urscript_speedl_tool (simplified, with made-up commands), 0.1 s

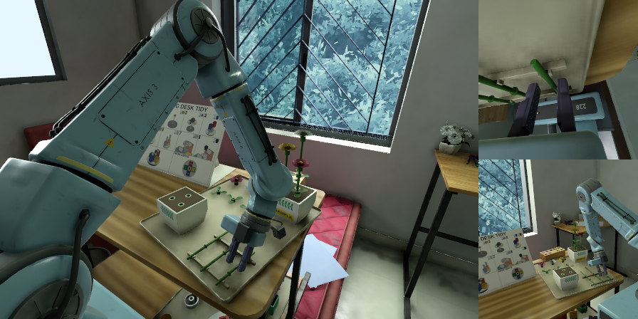R 3 430 404, -34 87 -37, 73 -1 -69, 25. Camera 1232, 0 40 92, 100 0 0

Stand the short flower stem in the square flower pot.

speedl(in_tool([-0.002, 0.000, -0.005, 0.02, 0.03, 0.02]), a=5)
rq_move(233)
